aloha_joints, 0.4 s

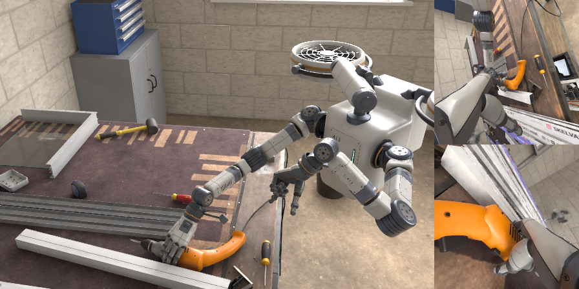R joints 61 14 -44 33 50 -37 -32, 687 -179 24, 27 -19 -94, 83 55 13, 82, tips 15 -2 124, 21 95 125, 4 95 125, -12 96 122, -28 97 106. L joints 83 37 -51 110 83 -91 -47, 456 75 303, 61 16 -78, 14 94 30, 71, tips 15 12 123, 15 -104 124, 6 -44 74, -10 -40 66, -21 -39 59. Torso joints 561. Camera 1176 776 1122, -49 -70 -52, -81 58 -2
[1.454, 0.645, -0.883, 1.914, 1.443, -1.595, -0.819, 0.74, 0.015, 0.012, 0.123, 0.015, -0.104, 0.124, 0.006, -0.044, 0.074, -0.010, -0.040, 0.066, -0.021, -0.039, 0.059, 1.060, 0.250, -0.767, 0.576, 0.864, -0.645, -0.562, 0.85, 0.015, -0.002, 0.124, 0.021, 0.095, 0.125, 0.004, 0.095, 0.125, -0.012, 0.096, 0.122, -0.028, 0.097, 0.106, 0.561]

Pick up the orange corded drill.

[1.454, 0.644, -0.883, 1.913, 1.443, -1.594, -0.820, 0.74, 0.015, 0.012, 0.123, 0.016, -0.106, 0.124, 0.006, -0.044, 0.074, -0.010, -0.041, 0.066, -0.021, -0.039, 0.060, 1.061, 0.234, -0.762, 0.537, 0.877, -0.623, -0.591, 0.77, 0.015, 0.003, 0.124, 0.021, 0.090, 0.125, 0.004, 0.091, 0.125, -0.012, 0.092, 0.122, -0.028, 0.093, 0.108, 0.561]
